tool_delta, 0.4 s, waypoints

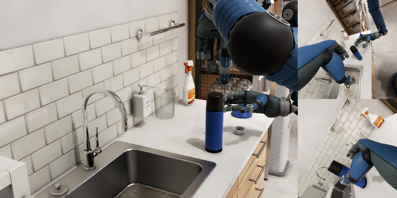R 355 550 1501, -86 0 -51, -51 0 86, 110, tips 26 7 198, 37 142 199, 7 142 199, -22 143 194. L 226 307 1172, 0 100 0, 6 0 -100, 103, tips 26 -10 198, 41 -139 200, 11 -139 199, -18 -65 106. Camera 743, -1 32 95, 100 3 0

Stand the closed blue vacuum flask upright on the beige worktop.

R510500486501501500499t500501500i500500500m500501500r500500500 L499500501500500500499t500500500i500500500m500500500r500500500
